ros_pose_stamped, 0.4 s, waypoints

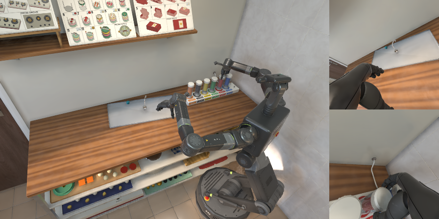R 594 -491 1016, -1 0 -100, 45 -89 0, 63, tips 15 8 125, 24 86 125, 6 86 126, -10 40 62, -22 40 56. L 510 339 1109, 0 0 -100, -100 0 0, 96, tips 15 12 123, 21 -106 124, 4 -106 125, -13 -107 122, -28 -104 102. Base. Camera -182 1077 2064, 51 -53 -68, -69 -72 4
right_pose: {position: {x: 0.5942, y: -0.4911, z: 1.0156}, orientation: {x: -0.972, y: -0.233, z: 0.003, w: 0.001}}
right_gripper: {position: 0.0629}
right_thumb: {thumb_x: 0.0153, thumb_y: 0.0077, thumb_z: 0.1245}
right_index: {index_x: 0.0237, index_y: 0.0856, index_z: 0.1255}
right_middle: {middle_x: 0.0059, middle_y: 0.0856, middle_z: 0.1256}
right_ring: {ring_x: -0.0101, ring_y: 0.0399, ring_z: 0.0623}
right_little: {little_x: -0.0218, little_y: 0.0398, little_z: 0.0557}
left_pose: {position: {x: 0.5101, y: 0.3392, z: 1.1095}, orientation: {x: 0.707, y: -0.707, z: -0.001, w: 0.001}}
left_gripper: {position: 0.0960}
left_thumb: {thumb_x: 0.0151, thumb_y: 0.0120, thumb_z: 0.1231}
left_index: {index_x: 0.0211, index_y: -0.1057, index_z: 0.1242}
left_middle: {middle_x: 0.0040, middle_y: -0.1062, middle_z: 0.1253}
left_ring: {ring_x: -0.0125, ring_y: -0.1069, ring_z: 0.1215}
left_little: {little_x: -0.0281, little_y: -0.1044, little_z: 0.1022}
base: {forward: 0.0000, left: 0.0000, turn_left: 0.000}

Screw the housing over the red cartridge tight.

right_pose: {position: {x: 0.5947, y: -0.4909, z: 1.0165}, orientation: {x: -0.782, y: -0.623, z: 0.004, w: 0.002}}
right_gripper: {position: 0.0624}
right_thumb: {thumb_x: 0.0153, thumb_y: 0.0087, thumb_z: 0.1245}
right_index: {index_x: 0.0237, index_y: 0.0864, index_z: 0.1255}
right_middle: {middle_x: 0.0059, middle_y: 0.0862, middle_z: 0.1257}
right_ring: {ring_x: -0.0101, ring_y: 0.0400, ring_z: 0.0659}
right_little: {little_x: -0.0207, little_y: 0.0388, little_z: 0.0597}
left_pose: {position: {x: 0.5108, y: 0.3388, z: 1.1094}, orientation: {x: 0.707, y: -0.707, z: -0.001, w: 0.000}}
